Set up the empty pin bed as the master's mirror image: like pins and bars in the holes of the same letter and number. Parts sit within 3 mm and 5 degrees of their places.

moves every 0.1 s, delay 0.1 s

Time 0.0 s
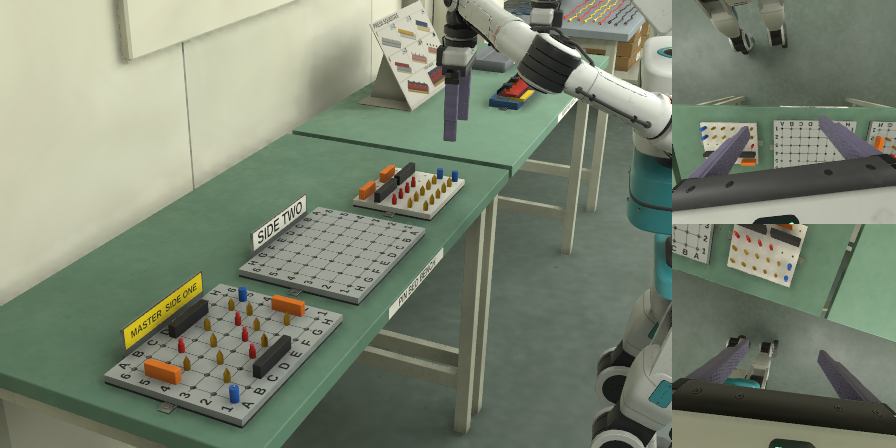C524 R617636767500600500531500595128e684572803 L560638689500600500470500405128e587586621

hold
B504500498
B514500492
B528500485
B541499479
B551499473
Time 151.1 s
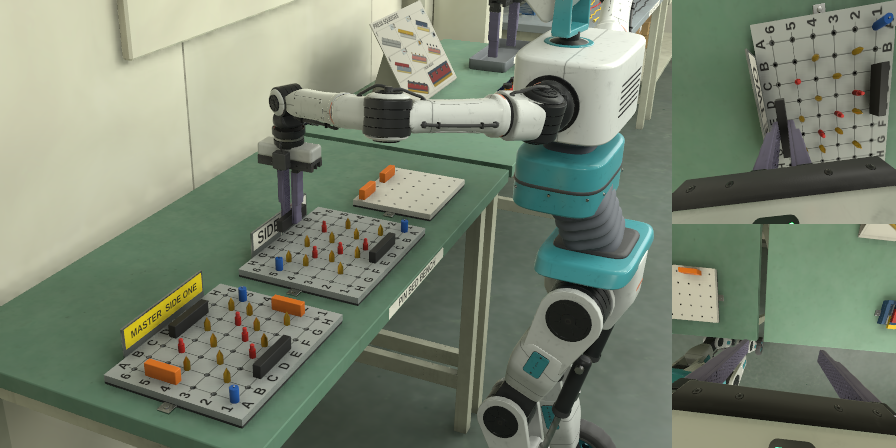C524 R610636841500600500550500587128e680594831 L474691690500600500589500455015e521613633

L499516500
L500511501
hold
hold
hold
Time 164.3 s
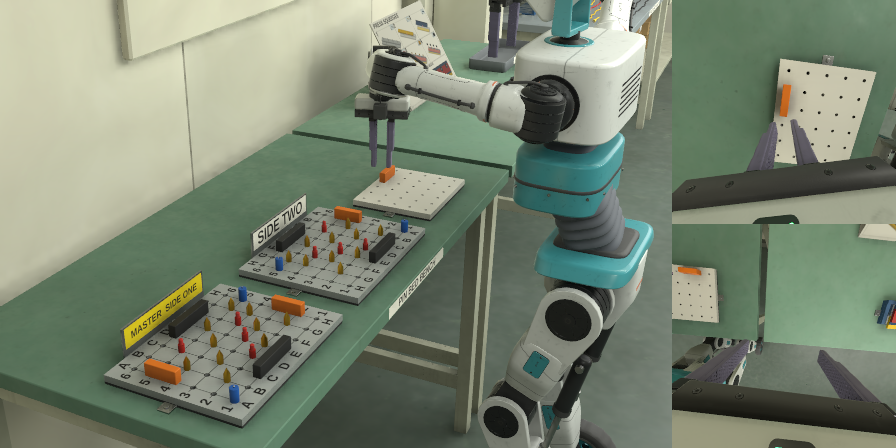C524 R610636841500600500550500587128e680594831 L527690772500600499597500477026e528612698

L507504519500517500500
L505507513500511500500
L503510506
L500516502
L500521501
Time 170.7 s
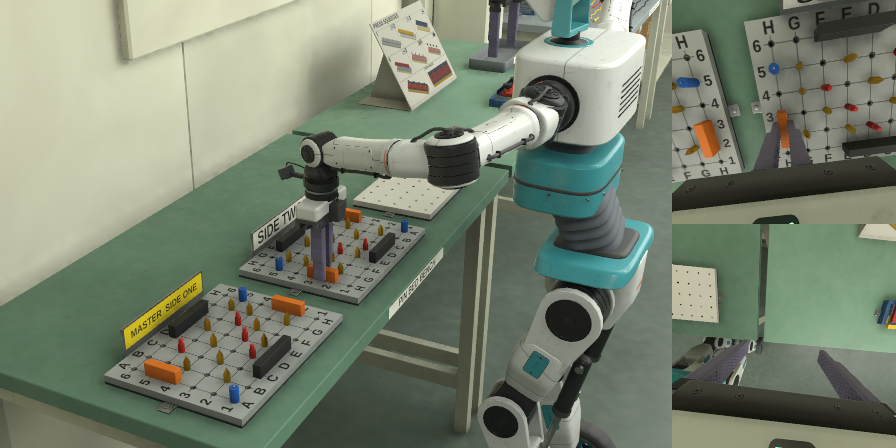C524 R610636841500600500550500587128e680594831 L491701647500600500545500589015e545620597

hold
L500501500500500500511
hold
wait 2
L500494500
L500484500
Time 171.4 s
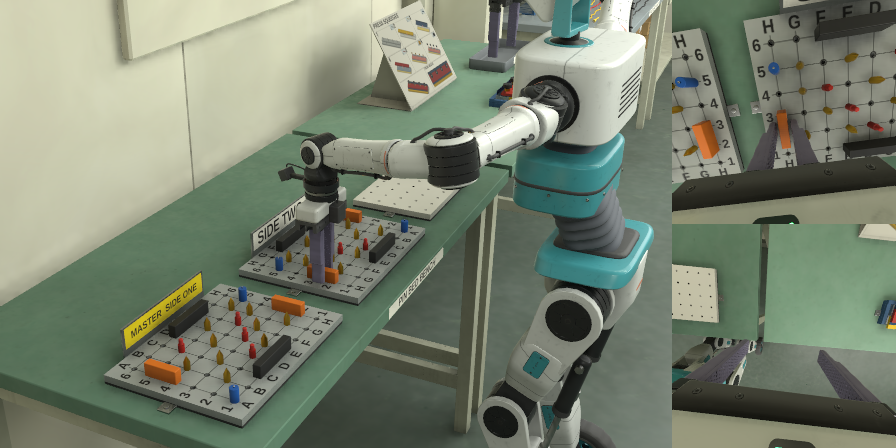C524 R610636841500600500550500587128e680594831 L491702647500600500545500589026e545620597

L500475500
L502469501
L508464504500500500540
L516457508500500500540
L525456511500500499540
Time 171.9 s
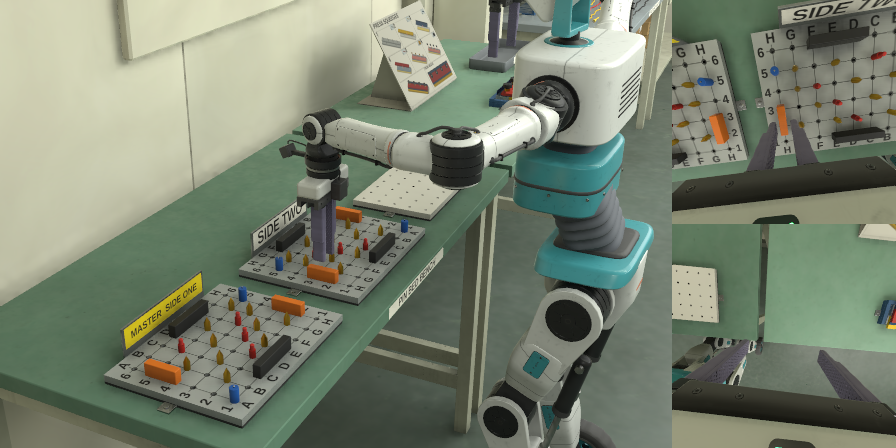C524 R609636841500600500550500587128e680594831 L492688648500600500545500589026e547619596

L534460515500500499540
L540467518500500499540
L544472520499500499540
L540479518499500499540
L531487514500500499529
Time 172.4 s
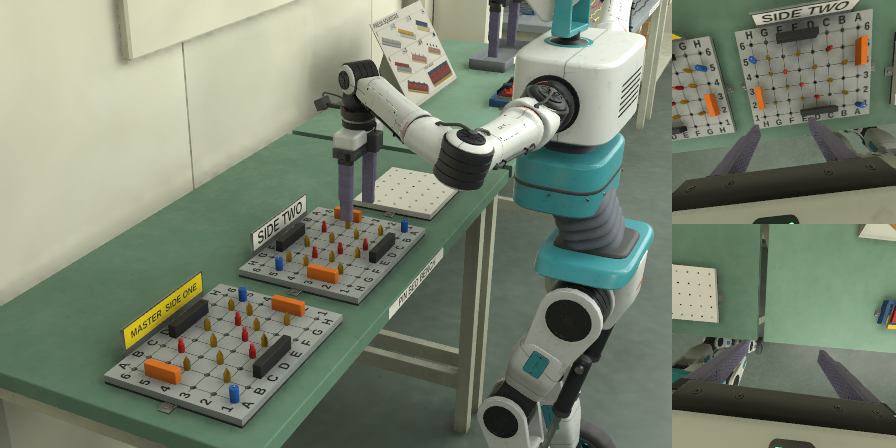C524 R610636841500600500550500587128e680594831 L511667656499600500545500589099e550618594

L519494509
L508498504
hold
hold
hold
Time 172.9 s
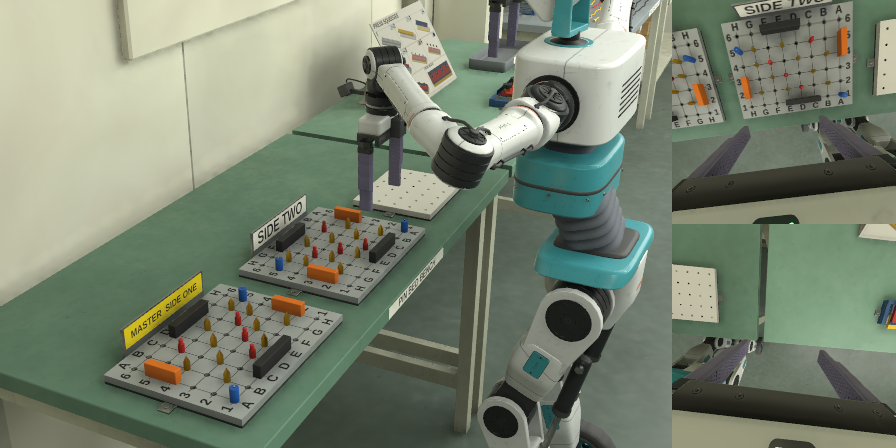C524 R610636841500600500550500587128e680594831 L520663660500600500545500589128e549618595

hold
hold
hold
hold
hold
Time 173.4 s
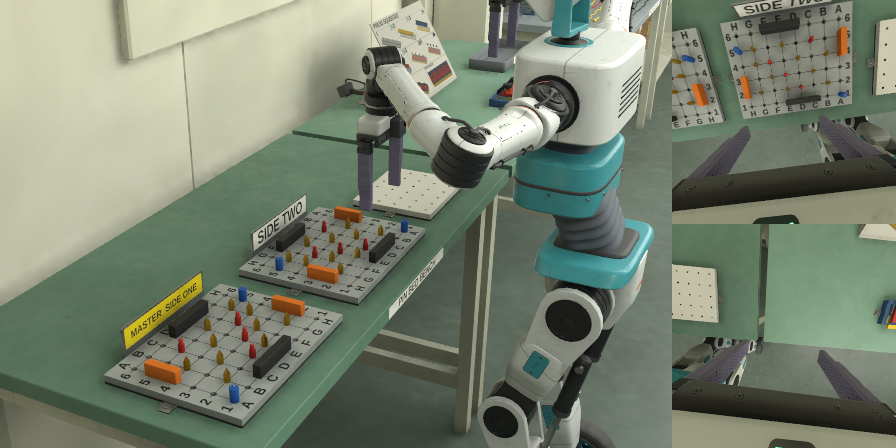C524 R610636841500600500550500587128e680594831 L520663660500600500545500589128e549618595

hold
hold
hold
hold
hold
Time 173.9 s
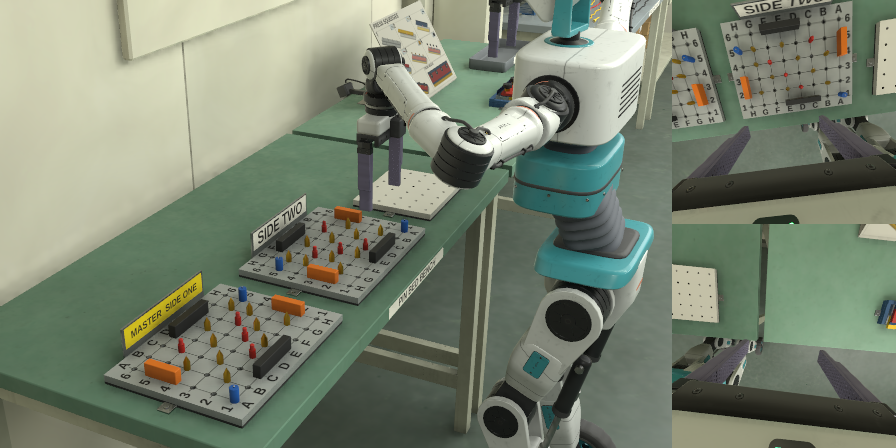C524 R610636841500600500550500587128e680594831 L520663660500600500545500589128e549618595

done
